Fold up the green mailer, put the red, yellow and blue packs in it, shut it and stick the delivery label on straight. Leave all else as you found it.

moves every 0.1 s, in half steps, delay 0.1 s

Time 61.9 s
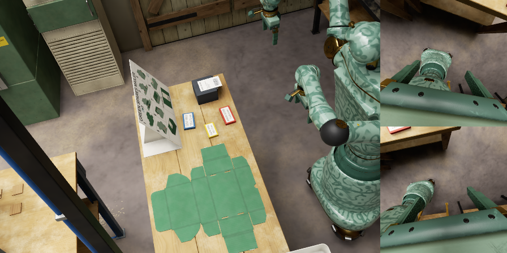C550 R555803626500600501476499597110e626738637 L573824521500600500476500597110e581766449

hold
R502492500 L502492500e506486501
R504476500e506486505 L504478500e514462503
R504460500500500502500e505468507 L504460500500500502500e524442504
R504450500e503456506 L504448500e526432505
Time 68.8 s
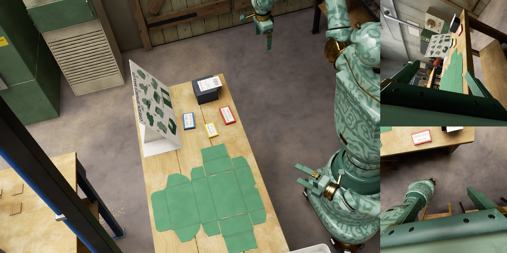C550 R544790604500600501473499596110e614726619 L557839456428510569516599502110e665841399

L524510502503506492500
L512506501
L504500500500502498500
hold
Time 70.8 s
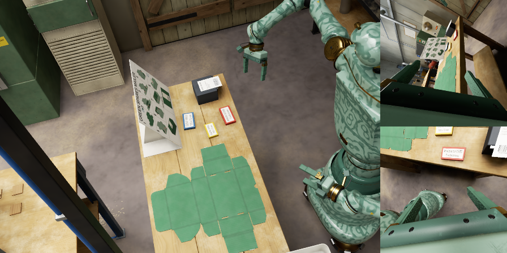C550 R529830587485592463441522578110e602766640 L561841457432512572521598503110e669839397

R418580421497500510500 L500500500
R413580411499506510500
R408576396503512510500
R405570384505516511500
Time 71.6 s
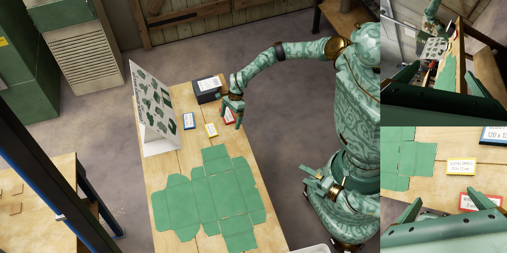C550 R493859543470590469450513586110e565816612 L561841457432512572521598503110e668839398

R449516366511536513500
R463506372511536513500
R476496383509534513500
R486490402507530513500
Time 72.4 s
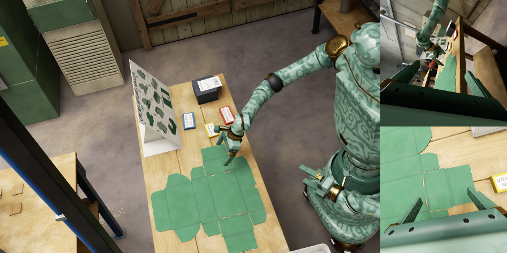C550 R482861505451587491482500598110e551823568 L561841457432512572521598503110e669839398

R500506502 L500502500500500500487
R493534507 L500518500
R489566513 L500536500502500502475
R493570511 L500546500
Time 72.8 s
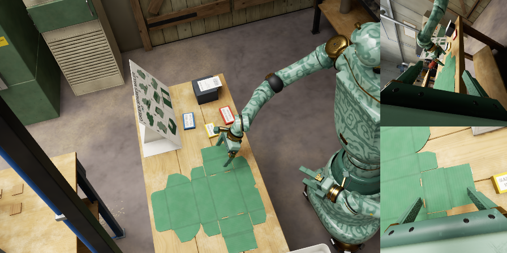C550 R481866506451587491482500598110e551823568 L561843457432512572521598503085e669839398

R500554504 L502548500500500500486
R502528502 L502546500
R504526502 L498550502500498500487
R516526506 L494550501
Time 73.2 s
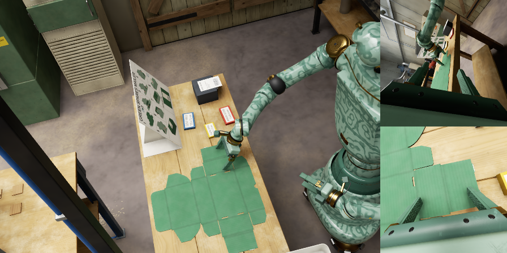C550 R480872507449586491482499598110e553826568 L562853457432511572520598504058e670844405

R533526507 L498548500500500500487
R551526511e515518530 L500546500
R561526514e517518534 L500546500498500500486
R567528515e520522536 L498546502
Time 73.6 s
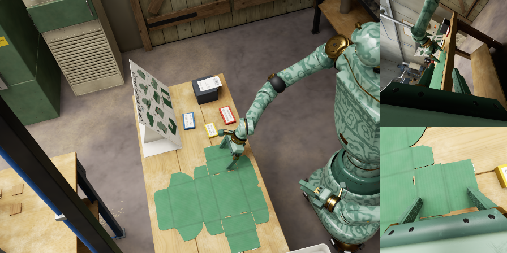C550 R486872508448585491482500598110e554828572 L562863457431510572519598504031e671848412

R571528515 L498544502
R573526516 L498528502
R573528516
R571528515 L500500500
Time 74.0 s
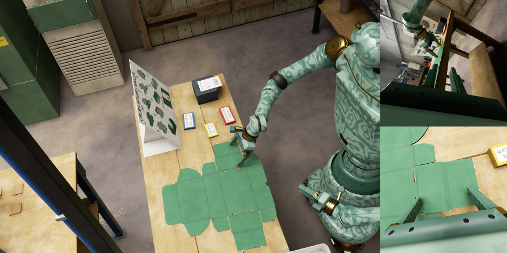C550 R498872510447584491482499598110e558831579 L561871457431511572519598504030e670851416

R567526515
R559526514
R549526511501500490500
R533526507
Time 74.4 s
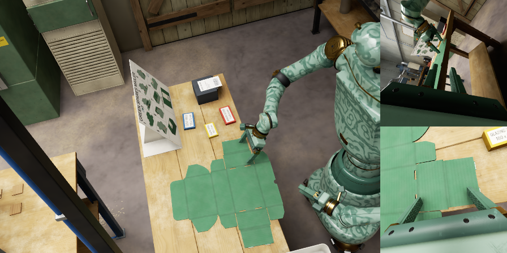C550 R508872513447584491482499598110e562834584 L562871457431511572520598504030e670851416

hold
hold
hold
R512506503 L460508494499506512500e456522522
R512488503499502492500 L425514488498512524500e408540551
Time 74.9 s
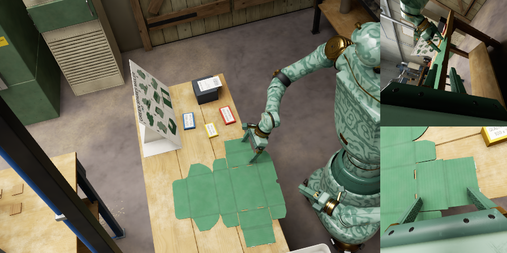C550 R510872513448585491482499598110e563835585 L562871457431511572520598504030e670851416

R504476502497504490500 L410514491497512528500e391538563
R498468502495510485493 L422510498496508522500e400524558
R502470502492516477500 L435508503497504514500e417512548
R502472504487522471496 L445506506e434506537
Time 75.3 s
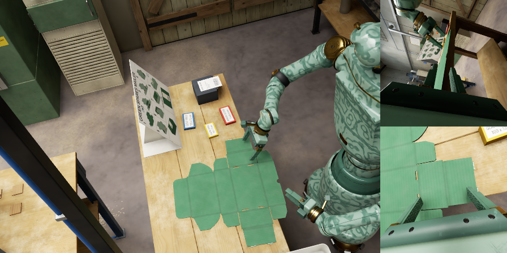C550 R512868513454588491485502599103e562834585 L546874455436501577503600501030e650858427

R501472506484528462500 L463504506500500502500
R502474504482532456495 L481502504500498502470
R502476502482532456500 L494502501
R500476502484532458495 L500500500498500496500
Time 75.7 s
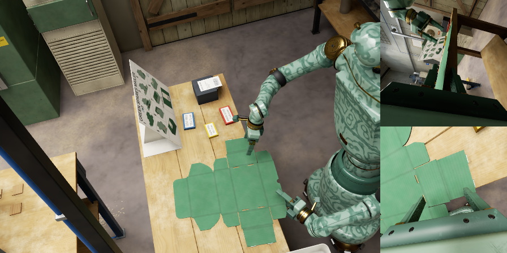C550 R512862514475596488506514599094e558830582 L537874457437499577499600501029e640859432

R500476504484530460500 L508492501500500484500
R502478502484530460495 L514486503503498470500
R502478502484530460500 L519482506506498460500
R500476500484530460495 L521480506507498452500
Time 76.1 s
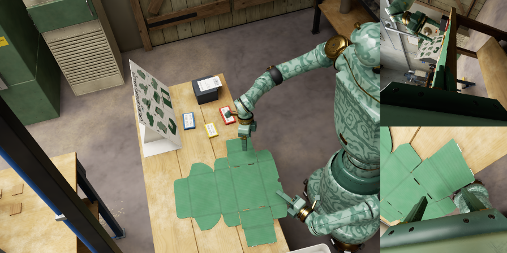C550 R512858515501598479533520592084e554824582 L538873457436506577510599501003e643858430

R498474500482530460500 L523478506507498448500
R498474500482532458495 L523480506508498446500
R498472502480534456500 L523484506508498446500
R496472500481536454495 L523490506507498450500
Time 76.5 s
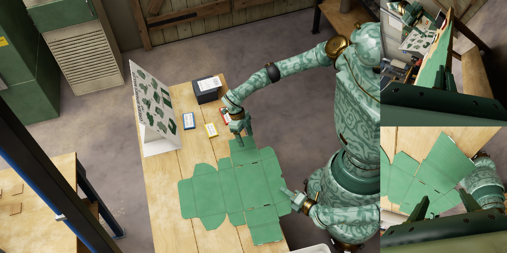C550 R512853515522591464558517580074e551820582 L543869458439524576543590506003e648855419

R494474499481536454500 L523496506507498454500
R494478497481534454495 L521502506508498459500
R494482497482532458500 L517508506508498461500
R492484497482530460496 L514512505506498460500
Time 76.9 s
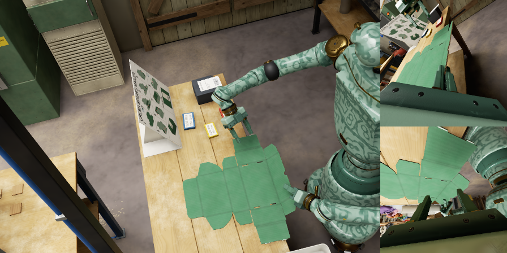C550 R511847514539574445580503560064e550817583 L547868459447538576568572511004e648850409

R490488497484528462500 L514520505504500460500e480488484
R488492497484528464500 L508526503504500462500e475490487
R488494495485526466500 L500528502504500464500
R488498495487526467500 L494528501503502466500
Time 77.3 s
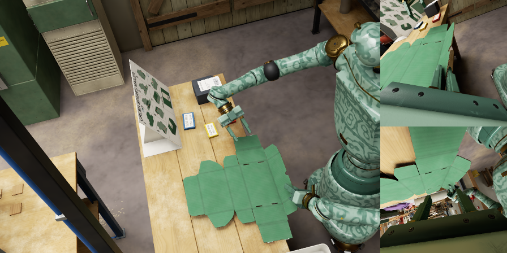C550 R509845514543554428589486543060e551818583 L549870460455546577582554516012e645848406

R488504495487524469500 L486524499503502468500
R486508495485524468500 L480520496503500470500
R483510494485526466500 L478516496505500474500
R481514494486528462500 L476512496504500478500
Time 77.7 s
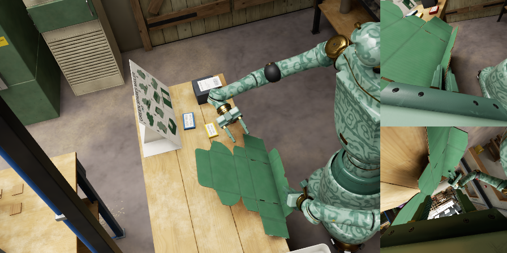C550 R506845513540537416590468529060e552822583 L546874460465552578592536516007e637846405

R479514494484530462500 L478508498504500480500
R481514494484528464500 L480504498504500484500
R488510497490518477500
R496504500497508492500 L494500499500500498500
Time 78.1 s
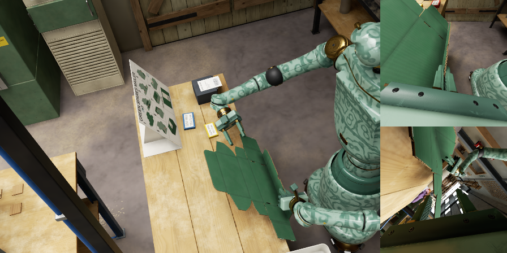C550 R502848511528515405582445515060e555827582 L542876459474554580596521517003e628844405

hold
R500500500
hold
hold
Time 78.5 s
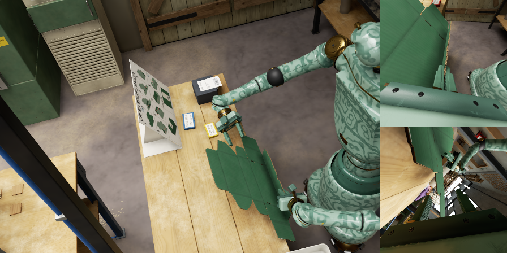C550 R502848511527515405582444514060e556827582 L542876459474555580596521517003e628844405

R505506470500500496500
R510512443501500492500
R512514427501498490500
R509514429503500490500
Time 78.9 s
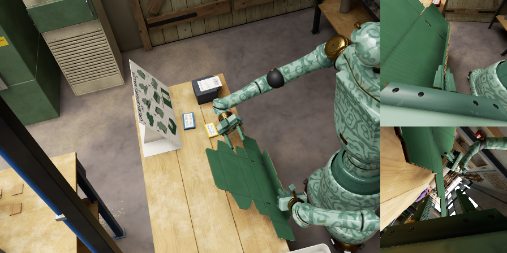C550 R503850505527514405580442514060e556828578 L542876459474555580596521517003e628844405

R509516429503500490500
R509514435503500490460
R506508458501500494460
R504502484500500498460
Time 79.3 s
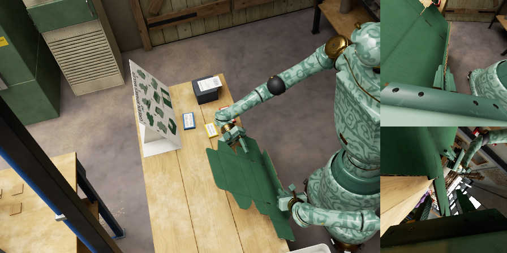C550 R504853491529513405575436514059e554828568 L542876459474555580596521517003e628844405

R500500500500500500472
hold
hold
hold
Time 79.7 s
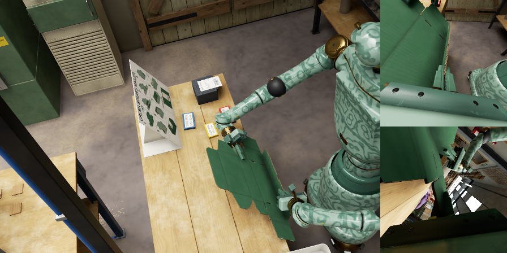C550 R505853489529513405574435514003e554828566 L542876459474555580596521517003e628844405

hold
L498498500500500500519
hold
hold
hold
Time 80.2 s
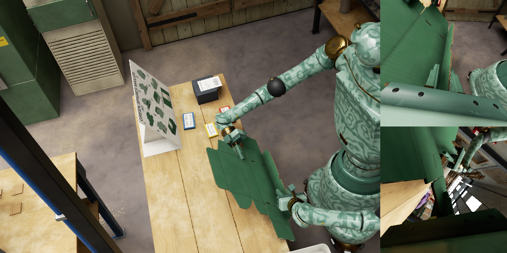C550 R505853489529513405575435514003e554828566 L542876458474555579596521517022e628843405

L500492502
L504458500
L510422497502496498493
R502502500499500506500 L522410480508484485500
R500506500501498510500 L532414461513472469487
